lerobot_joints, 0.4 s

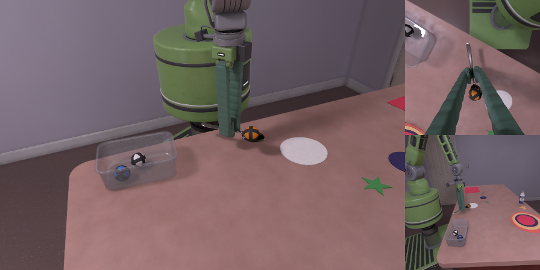R joints 39 25 137 0 18 -47, 357 -234 73, 0 0 -100, -15 99 0, 6. Torso joints 115. Camera 758 -718 480, -60 57 -57, 72 69 -6
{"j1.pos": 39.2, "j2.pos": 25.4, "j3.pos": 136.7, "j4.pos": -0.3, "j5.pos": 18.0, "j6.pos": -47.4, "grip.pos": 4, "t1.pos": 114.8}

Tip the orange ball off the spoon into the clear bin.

{"j1.pos": 39.3, "j2.pos": 24.7, "j3.pos": 136.6, "j4.pos": -0.4, "j5.pos": 18.9, "j6.pos": -47.3, "grip.pos": 0, "t1.pos": 114.8}
